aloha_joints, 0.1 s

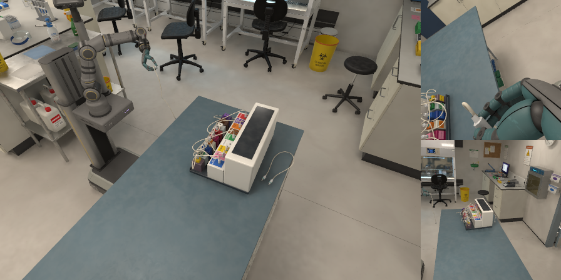R joints -41 5 14 86 128 -93 23, 428 200 1215, 94 -4 -35, -25 -77 -59, 8, tips 13 28 104, 20 49 106, 5 49 105. Torso joints 525. Base. Camera 1357 -782 1977, -34 60 -72, 87 49 -1
[-0.716, 0.084, 0.239, 1.501, 2.240, -1.618, 0.404, 0.10, 0.013, 0.028, 0.104, 0.020, 0.049, 0.106, 0.005, 0.049, 0.105, 0.525, 0.000, 0.000, 0.000]

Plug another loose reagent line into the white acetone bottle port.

[-0.656, 0.141, 0.195, 1.498, 2.347, -1.670, 0.394, 0.00, 0.014, 0.043, 0.099, 0.018, 0.041, 0.103, 0.005, 0.041, 0.101, 0.525, 0.000, 0.000, 0.000]
